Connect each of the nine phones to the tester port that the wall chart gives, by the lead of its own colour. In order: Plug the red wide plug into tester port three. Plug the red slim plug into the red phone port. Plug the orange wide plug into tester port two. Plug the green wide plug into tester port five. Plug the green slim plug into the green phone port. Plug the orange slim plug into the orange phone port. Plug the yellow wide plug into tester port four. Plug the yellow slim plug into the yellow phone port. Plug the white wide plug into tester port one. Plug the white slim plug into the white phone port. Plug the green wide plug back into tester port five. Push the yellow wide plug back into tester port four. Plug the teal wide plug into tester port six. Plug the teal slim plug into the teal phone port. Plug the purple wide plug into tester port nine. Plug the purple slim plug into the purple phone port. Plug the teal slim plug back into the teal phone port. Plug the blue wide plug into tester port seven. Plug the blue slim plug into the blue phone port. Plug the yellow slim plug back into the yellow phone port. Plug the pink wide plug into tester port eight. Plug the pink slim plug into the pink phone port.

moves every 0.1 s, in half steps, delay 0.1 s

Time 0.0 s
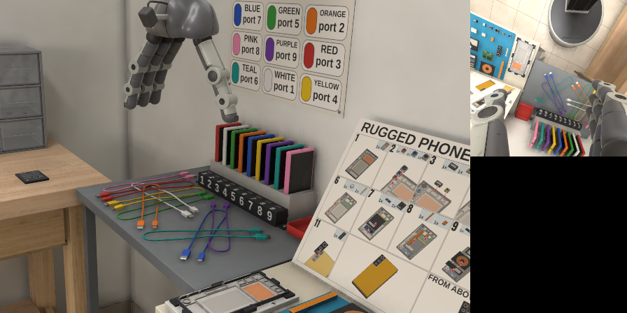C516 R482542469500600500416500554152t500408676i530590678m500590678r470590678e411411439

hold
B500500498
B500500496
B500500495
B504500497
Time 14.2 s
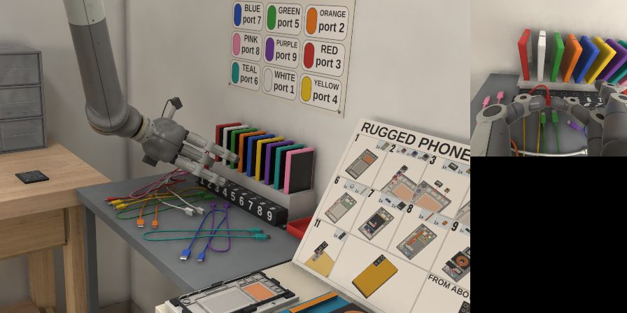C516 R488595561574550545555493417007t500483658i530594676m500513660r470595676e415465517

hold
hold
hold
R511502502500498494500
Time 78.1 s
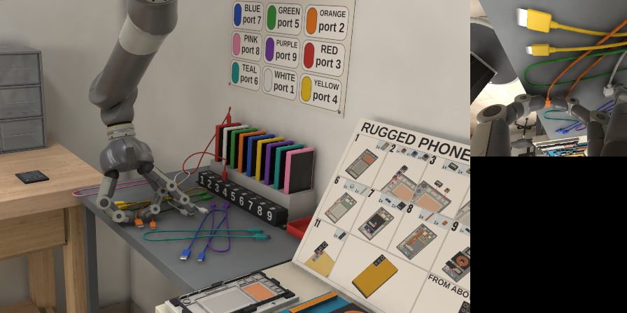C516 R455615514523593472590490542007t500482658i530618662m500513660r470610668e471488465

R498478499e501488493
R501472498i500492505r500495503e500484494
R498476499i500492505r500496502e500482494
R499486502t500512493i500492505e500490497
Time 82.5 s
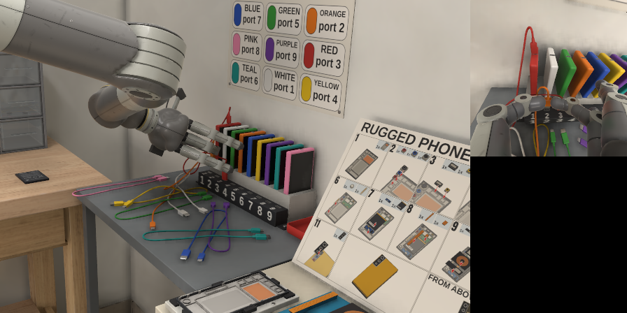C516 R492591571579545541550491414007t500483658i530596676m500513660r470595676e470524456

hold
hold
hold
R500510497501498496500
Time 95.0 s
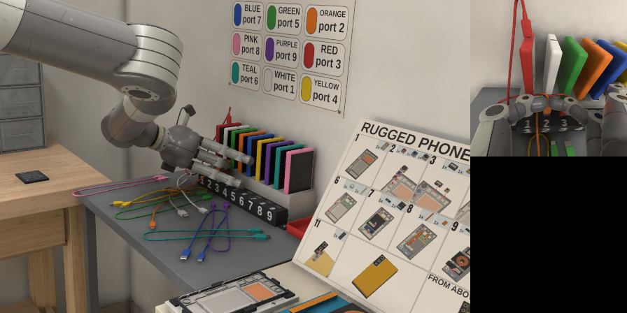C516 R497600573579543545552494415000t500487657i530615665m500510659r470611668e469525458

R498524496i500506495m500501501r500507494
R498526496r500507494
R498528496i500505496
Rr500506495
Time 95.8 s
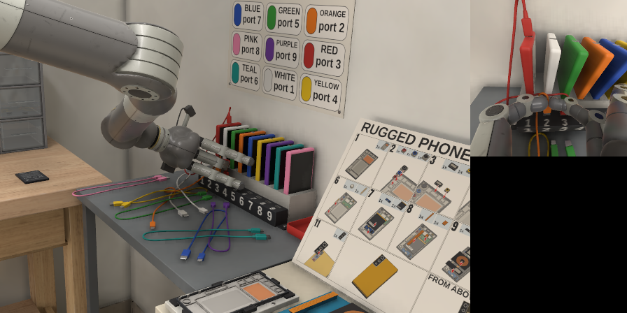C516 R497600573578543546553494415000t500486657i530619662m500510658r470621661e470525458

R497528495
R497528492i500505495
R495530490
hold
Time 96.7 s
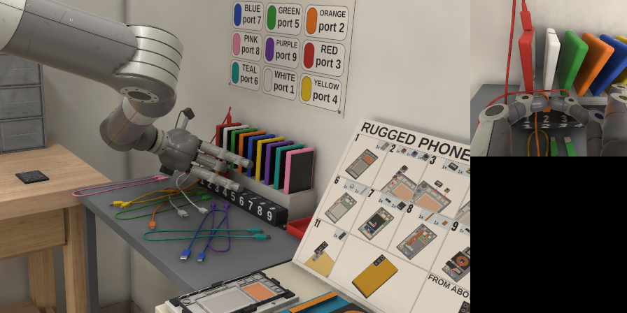C516 R496602572578543546553494415001t500486657i530618663m500510658r470619662e470526458

hold
R501512498t500500501i500503497m500502502r500505496
R502504501t500497501m500504502
R502502501t500495501m500507502
Rt500494501i500505496m500507501r500504496
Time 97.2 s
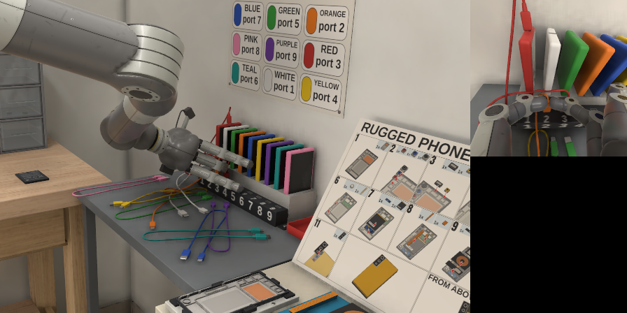C516 R496602572577544545553494415003t500485657i530616665m500512659r470621660e470525458

Rt500494501m500507501
R498502499500502500500m500506501r500503497
R488496495498512506500t500496501i500505496m500505501r500503497
R478488492494526513500t500496501i500505496m500504501
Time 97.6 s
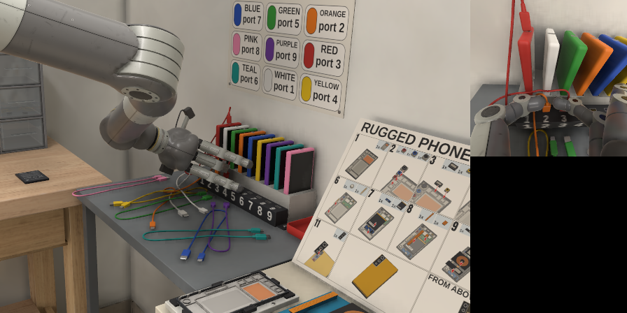C516 R496602571578545544551494414014t500480658i530619662m500518660r470621660e470525458

R472482489492536519500i500505495m500500501e483506544
R471480488493544523500t500499500i500503497m500498500r500503497e480502554
R474478491495550525500t500502500i500503497e473518553
R477480490495550527500i500503497
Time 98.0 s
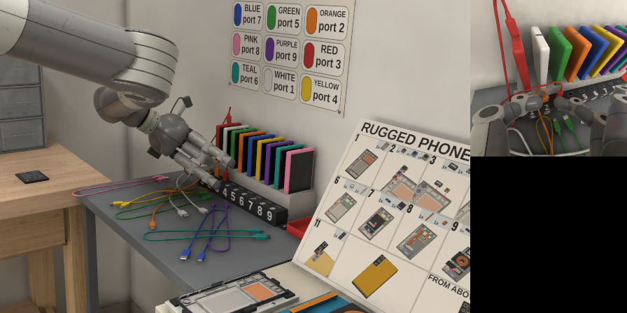C516 R490598568579558519526497403018t500478658i530621660m500519661r470620661e467527465

R478480492495550527500r500503497
R479482490495550527500
R479486487498550527500i500503497r500503497
R480488486501550527500r500503497e479490543
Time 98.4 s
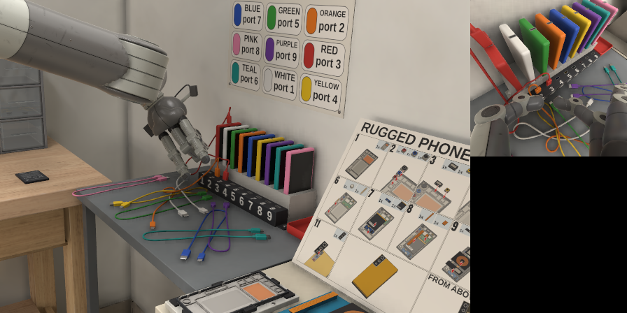C516 R486594565567574490489496401015t500480658i530620661m500518660r470618663e461530476

R482490484505550525500i500503497r500503497e485490529
R482496482510550525500r500503497
R483498480513548525500i500503497r500504496
R484500476513548525500i500503497
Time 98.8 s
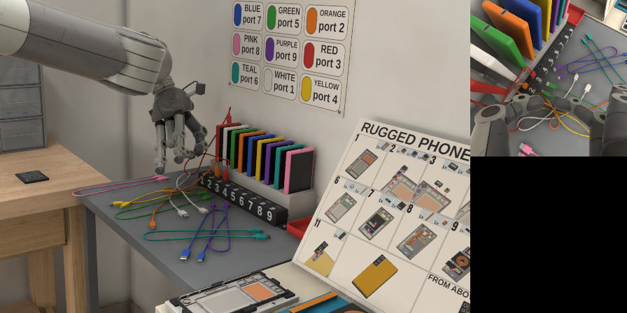C516 R481593561544586474454496411015t500480658i530619662m500518660r470616665e458527481

R484502476513550525500i500503497r500506495e513488485
R484504476513550525500i500503497e514498478
R485506474516550521500e518506463
R489508472518548518500i500505496r500505496
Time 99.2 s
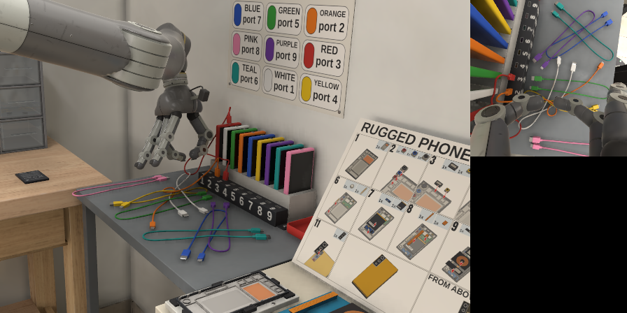C516 R477593556517594472425494434015t500480658i530616664m500518660r470617663e461525478

R497510473520548517500r500505496
R504514477524548515500i500505496r500505496e528504434
R514516483524548512500i500505496r500504496e526498430
R522516490526548509500i500504496r500503497e527486431
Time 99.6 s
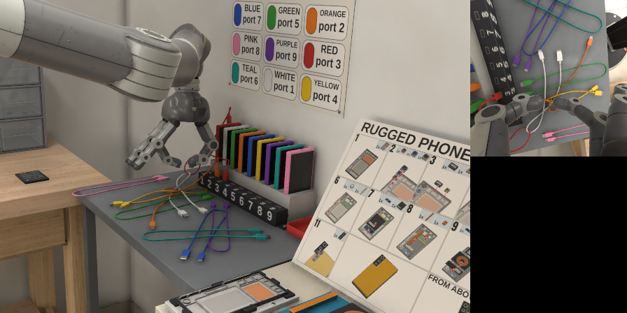C516 R476596551498599486406493466015t500480658i530621661m500518660r470622659e467527464

R527514497527548505500e522490432
R528512501528548501500i500504496e518494433
R527512505528548498500i500503497e512500437
R527510505528548498500e505518439
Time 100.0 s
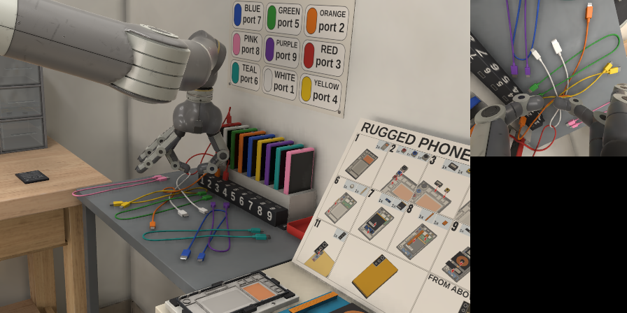C516 R482599551494600507400494501015t500480658i530621661m500518660r470624657e472524450

R526510507528548498500e500526439
R525512508528546495500i500503497e501510443
R520522507526546494500e499512449
R513528503525544492500i500503497e497516455
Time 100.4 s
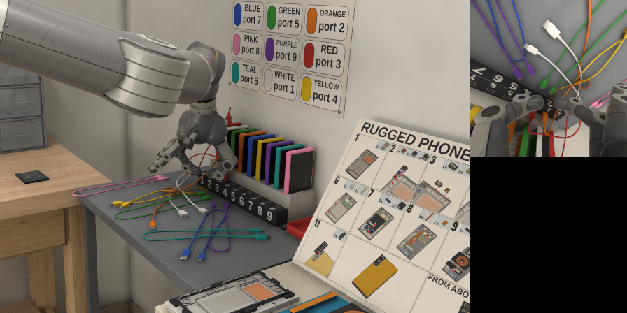C516 R488602553504596528407493537015t500480658i530619662m500518660r470625657e473527438

R504530501521534491500i500503497e497508466
R500526500514524493500i500506494e497506479
R498516499507512495500
R497506500
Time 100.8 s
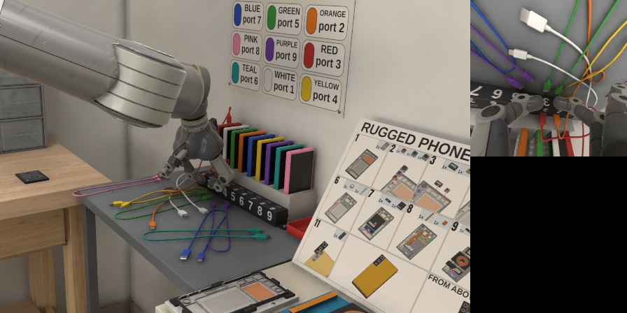C516 R489608554516591537418491557015t500480658i530618663m500518660r470625657e472529431

hold
hold
R497506497498510499500
R495510496496520499500
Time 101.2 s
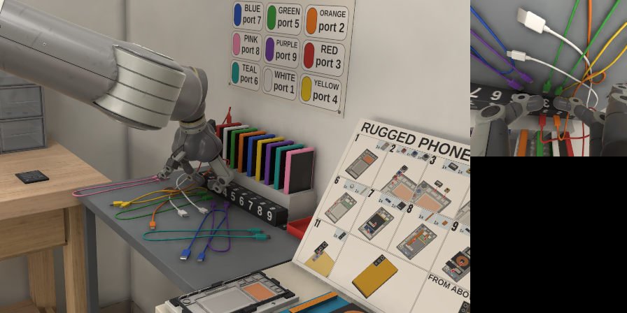C516 R489608554517591537419492558015t500480658i530619662m500518660r470625657e472530430

R493512496494522500500
R493514496494522500500
R495516496496516499500
R497516497
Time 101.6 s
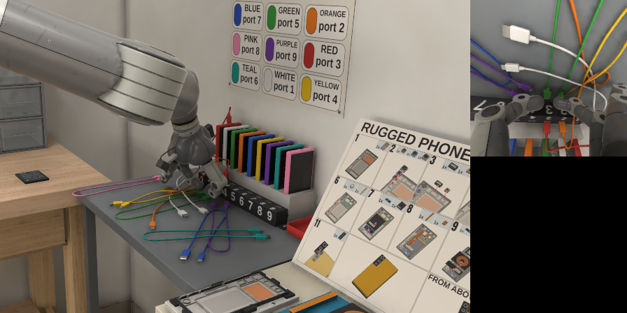C516 R488611553523592531430494571015t500480658i530619662m500518660r470625657e472529434

R500518497
R501520498
Re502496504
R497504500
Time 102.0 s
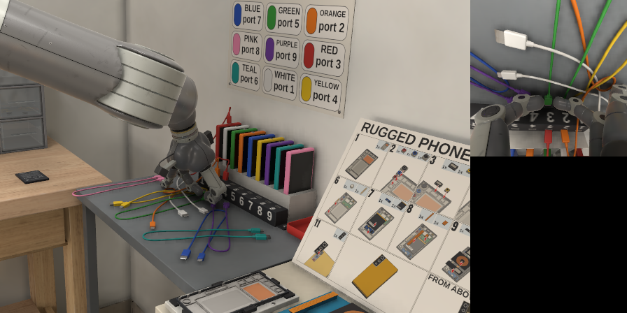C516 R488615552524592530431495572015t500480658i530619662m500518660r470625657e471530435

R497504500500500500500i500506494
Ri500507493
Ri500508493
Rt500504500i500506495m500495500
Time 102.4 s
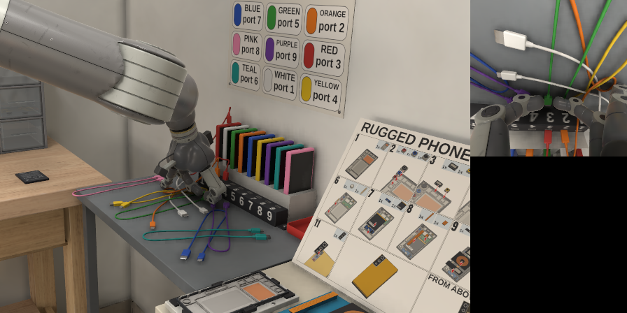C516 R488615552524592530431495572014t500480658i530620661m500518660r470625657e472529435

R498506499
R497508500t500504500i500501499m500495500
Rt500504501m500495500
Rt500500499i500499500m500496498
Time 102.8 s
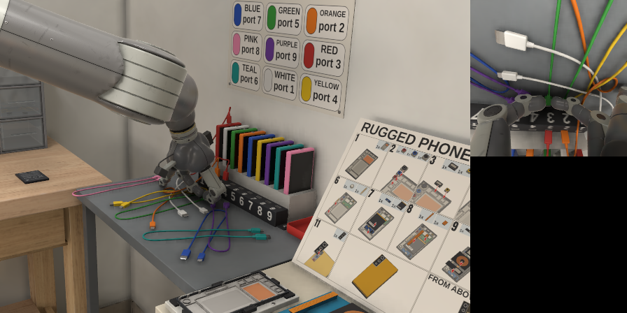C516 R488615552524592529431495572008t500483657i530625657m500514661r470625657e472529436

Rt500504497i500497503m500490494r500495505
R497500500t500508494i500493506m500484489r500493506
R498486499t500510494i500493506m500482489r500493506
R500476500t500511494i500491508r500492506
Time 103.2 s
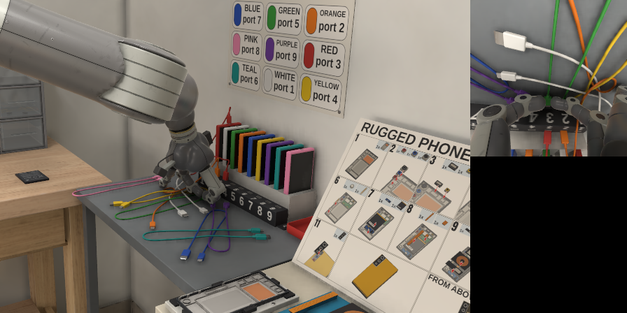C516 R487615552524593529431495572007t500483657i530620661m500513660r470620661e472529436

R500470500t500508496i500492506m500486492r500492506
R500478500t500505497i500494504m500491495r500492506
R500490500i500495504r500492505
Ri500496503r500492505
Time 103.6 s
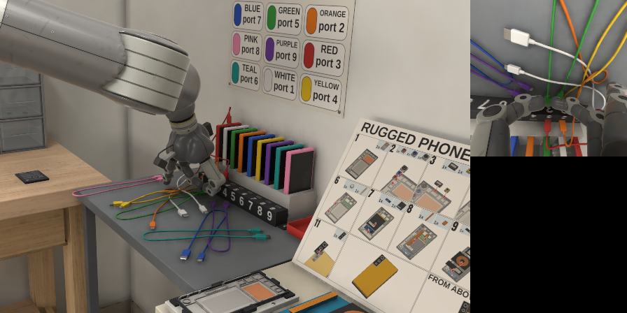C516 R487610552524592530431495572007t500483658i530610669m500513660r470611668e473525435

Rr500493504
Ri500499500r500493504
Rt500506497m500490495
R502494501497492503500t500507496i500501499m500488493r500496502e500500503
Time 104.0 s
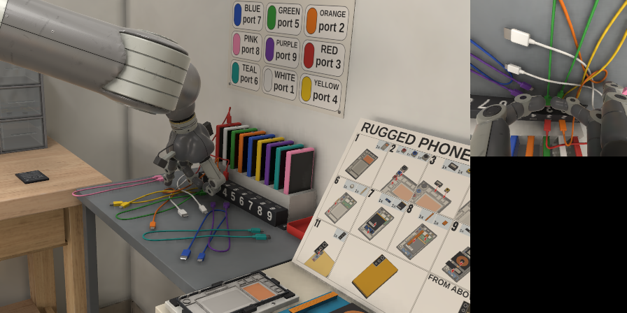C516 R487610552524592530431495572007t500483658i530606671m500513660r470602673e473525435

R502486501493484505500t500508496i500496502r500497501
R502480501489476506500i500494503m500486493
R503476500487470510500t500510495m500484491r500497501
R501474498488468511500t500512493i500495503m500482489r500497501e504480514
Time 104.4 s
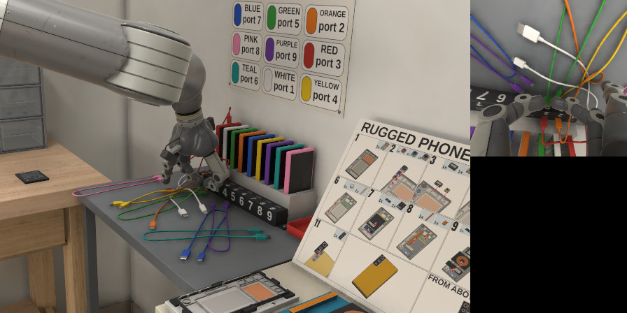C516 R488607552516595527421496561007t500482658i530603673m500513660r470598675e474523436

R498476499488468511500t500514492i500495503m500480487e501488517
R498480496485468508500t500515490m500477485
R497484495483470504500t500516489i500498500m500475483
R494486495483470501500
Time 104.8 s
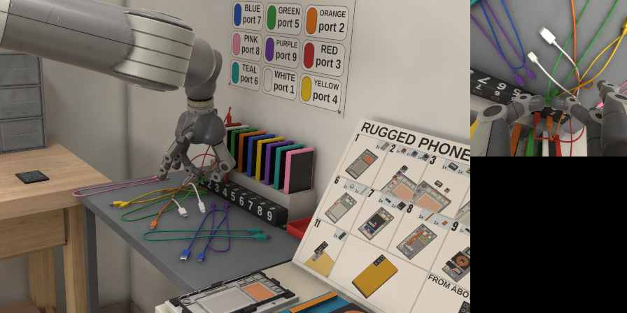C516 R487602551504598519409496540007t500483659i530598676m500513660r470595676e475518440

R494486492483468501500i500499500e500484531
R494488492482468503500i500498501e497490531
R494490492483468504500
R492490491483468501500
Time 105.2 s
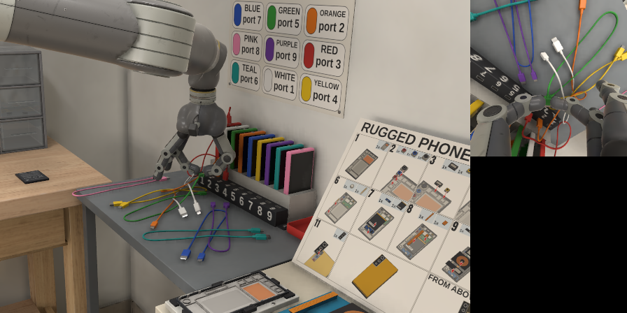C516 R485599549499600507401498517007t500482659i530596676m500513660r470595676e475515447

R492488491483470501500
R492488491483470501500
R492488491483468501500e494492534
R494488492483468501500
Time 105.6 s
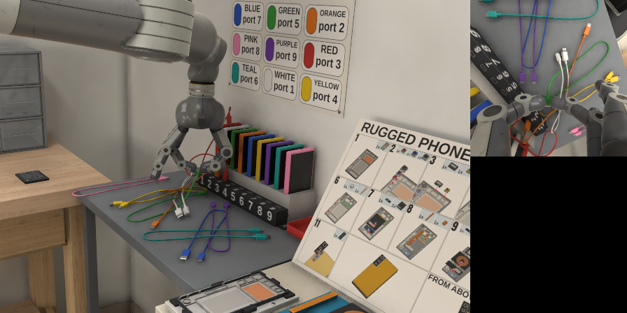C516 R484597547498600494400497492007t500482659i530595676m500513660r470595676e474510453

R494488492483470501500
R495488490482470500500
R495488490483468498500
R498488493484468494500e492492528
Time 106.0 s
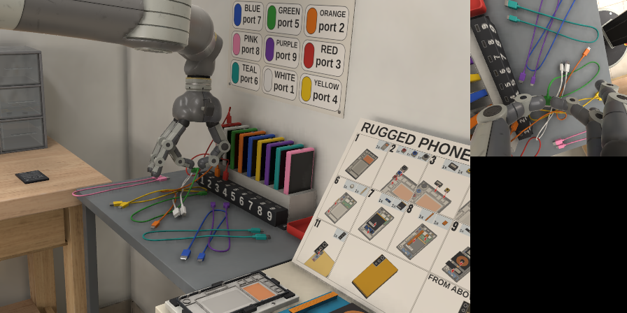C516 R482594544500598481405494469007t500482659i530595676m500513660r470595676e473508460

R499486492485468493500
R501488493485468493500
R504488495485470493500
R505488497485470493500
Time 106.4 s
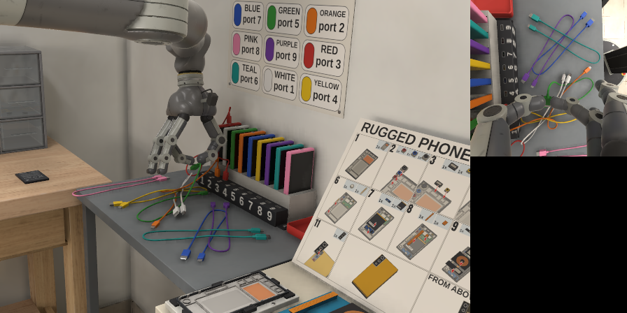C516 R483591542511595472416494446007t500482659i530595676m500513660r470595676e471505465

R507490498487468491500e494496516
R510492498488468487500e495500512
R511494499488468487500e496500507
R514496502489468488500e497502510
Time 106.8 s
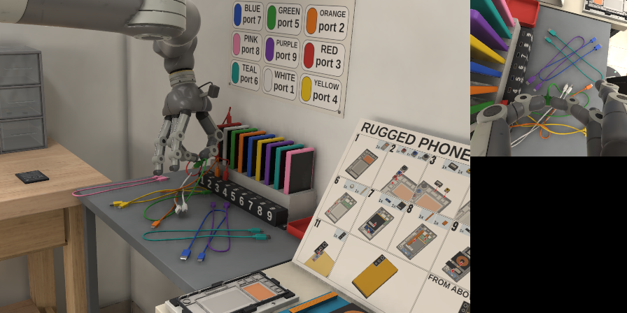C516 R485589542526591467431494428007t500482659i530595676m500513660r470595676e470503468

R513496503489468488500e498504506
R513496503490468487500t500517489m500476484
R511498502493468486500
R514498502495470485500
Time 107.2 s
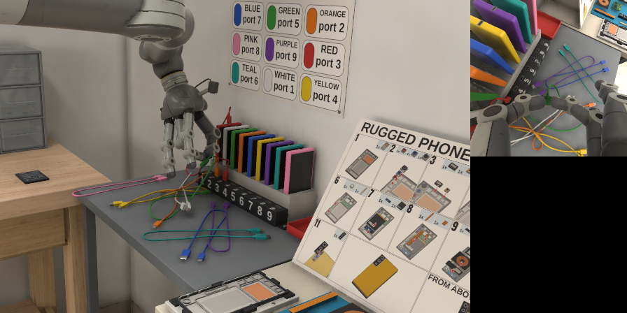C516 R489588543543585469450493413007t500483659i530595676m500513660r470595676e470504470

R514500502496470483500e506512481
R515502505499468483500e507522477
R513502506499468483500
R515502505499468483500
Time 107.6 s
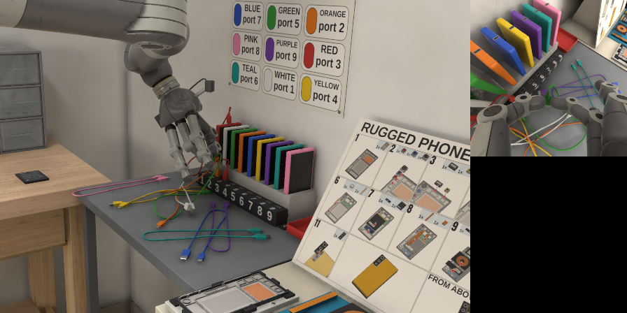C516 R492588544559578479472496404007t500483659i530595676m500513660r470595676e471507466

R513504503499468483500
R514504502499468483500e509518465
R515502505500468484500
R515502505500468484500
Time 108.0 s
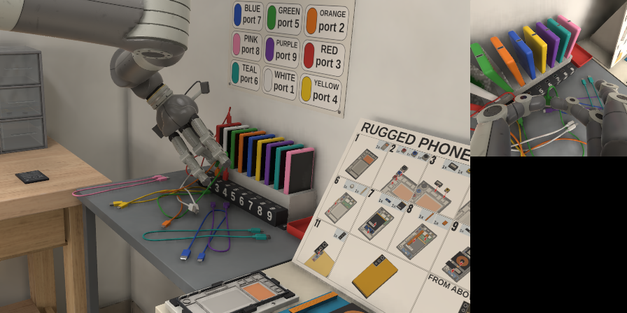C516 R496588545572569495496496400007t500483659i530595676m500513660r470595676e472509460

R515502505500468482500
R516504503500468482500
R516504503499468483500
R516504503500468484500e507492467
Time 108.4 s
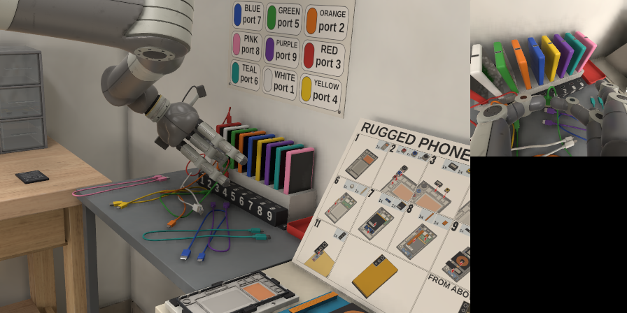C516 R499589547580559513520494402007t500483659i530595676m500513660r470595676e474509453

R519506506500470484500e507492467
R525512511503470487500
R529516515505472488500
R527514515505478491500
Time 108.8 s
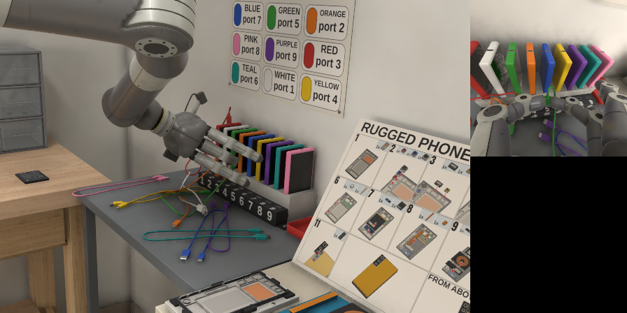C516 R504591549581550532541491409007t500483659i530595676m500513660r470595676e476507447

R521512513505484494500
R513506506503490497500
hold
Rt500514490i500498501m500480489r500498501
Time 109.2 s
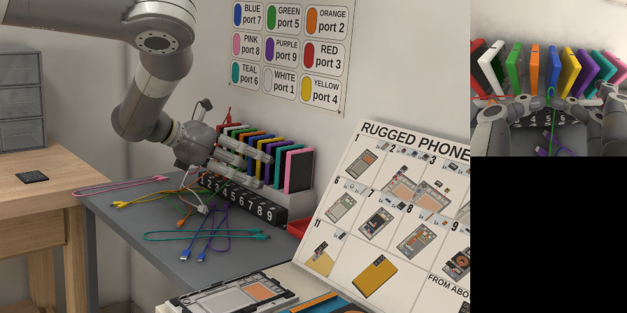C516 R508593552579545541550491414007t500483659i530595676m500513660r470595676e476505445

Rt500511492i500496502m500485492r500495502
R500502500501498498500t500509494i500497501m500489495r500496502
R498508496501492496500i500499500r500499500
R499518492502488494500t500510493i500501499m500486492r500502499
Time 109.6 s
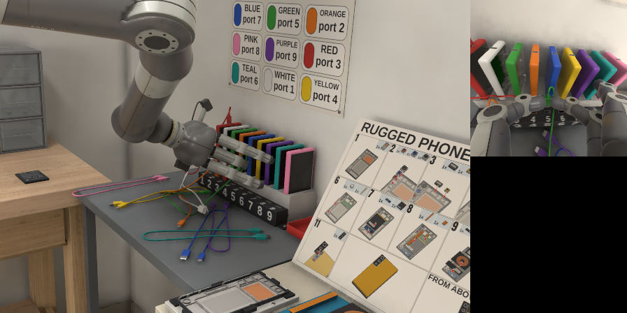C516 R508593551579544543551491415007t500483658i530593677m500513661r470591678e476505445

R501522493504486493500t500511493m500483490
R501522496502486494500t500512492i500501500m500480488r500502499
R501520498502488494500t500514491m500478486
R501518498501488496500t500515490m500476483
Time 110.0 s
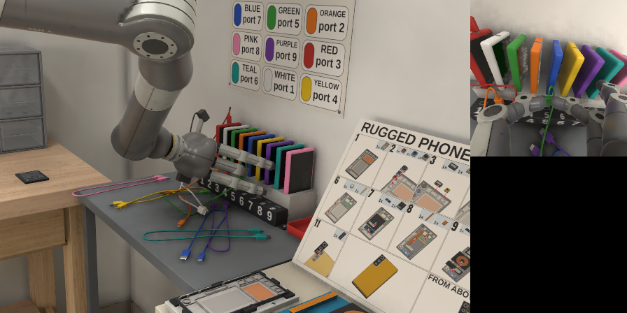C516 R507597550577539550558489419007t500483658i530597675m500513662r470593676e476507443

R503514500t500516489m500475482r500501500
hold
hold
hold
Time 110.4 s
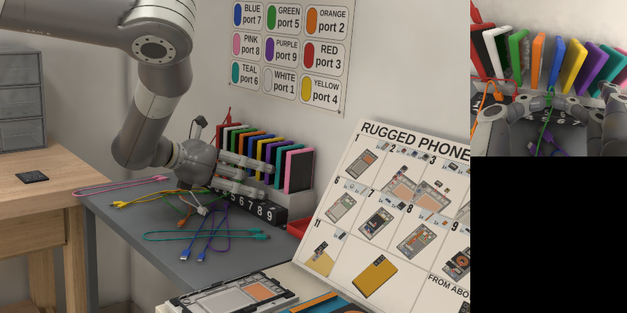C516 R507600550576538553561488421007t500483658i530599674m500514662r470595676e476508442

R505498504498506499500
R505498507497512497500
R503500508495514496500
R502498504495512496500
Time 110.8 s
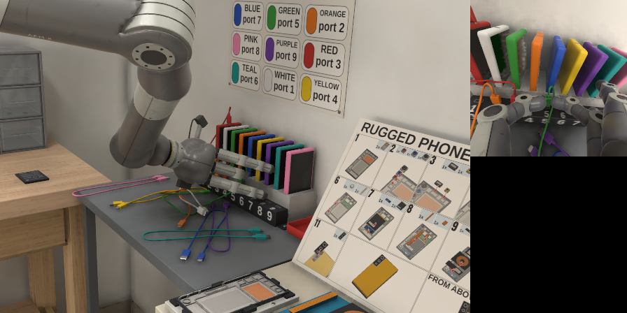C516 R508599550580537547555486418007t500483658i530596676m500514662r470595676e476511444

R500500500498508499500t500514491m500476484r500499500
R500500500t500511493i500497501m500481488r500497501
Rt500507496i500496501m500487492r500496502
Ri500498501r500499501
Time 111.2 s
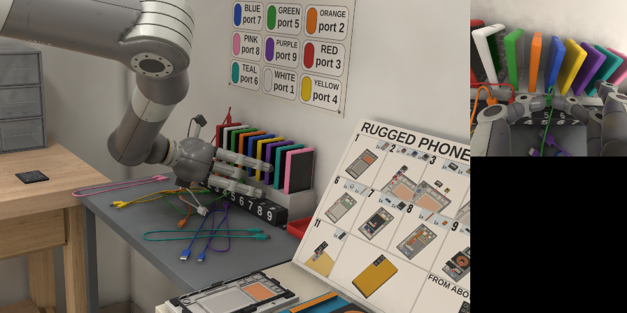C516 R508599551582537543551485415007t500483658i530593677m500513662r470593677e475513446

Ri500501500r500501500
R497502500i500502499r500502499
R496506499
R498506499
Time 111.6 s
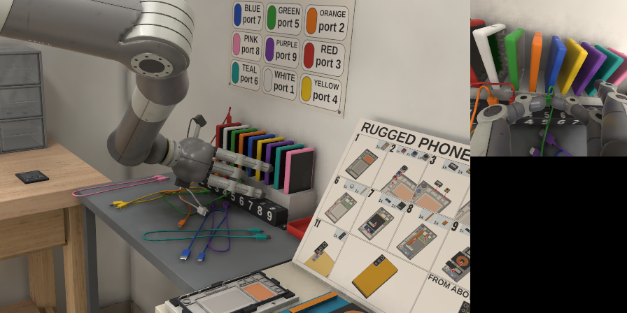C516 R508600551582537543551485415007t500483658i530593677m500513662r470593677e475514447

R500506500
R502506501
R502506501
hold
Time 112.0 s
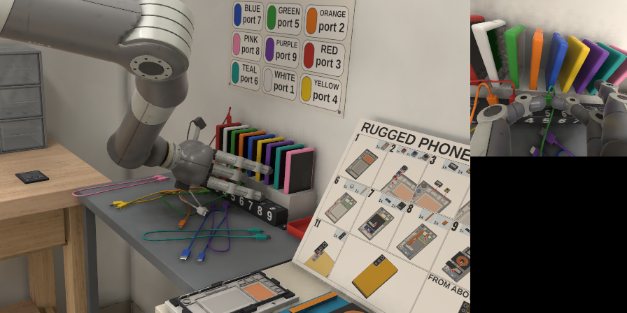C516 R508601551582537543551485415007t500483658i530594677m500513662r470594677e475515447

hold
R501502498
hold
R501502498t500508495i500501500m500485490r500501499
R501504498t500510495m500483489
